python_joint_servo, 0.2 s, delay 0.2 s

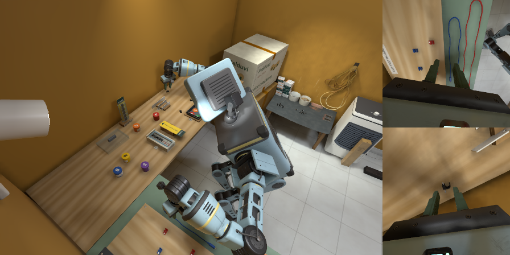R joints 140 76 -97 73 -95 91 -127, 521 -636 848, 10 -12 -99, 83 56 1, 34. L joints 154 75 -90 109 -74 113 -15, 431 421 962, 1 0 -100, -79 -61 0, 34. Torso joints 255. Base. Camera 412 768 1827, -5 -70 -72, -100 4 3
right.servo_j([2.444, 1.320, -1.694, 1.279, -1.666, 1.592, -2.213])
right.gripper.move(0.034)
left.servo_j([2.681, 1.316, -1.565, 1.905, -1.290, 1.965, -0.267])
left.gripper.move(0.034)
torso.move(0.255)
base.move(0.000, 0.000, 0.000)

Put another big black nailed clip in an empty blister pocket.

right.servo_j([2.405, 1.325, -1.723, 1.290, -1.658, 1.529, -2.186])
left.servo_j([2.646, 1.316, -1.524, 1.905, -1.295, 1.974, -0.264])
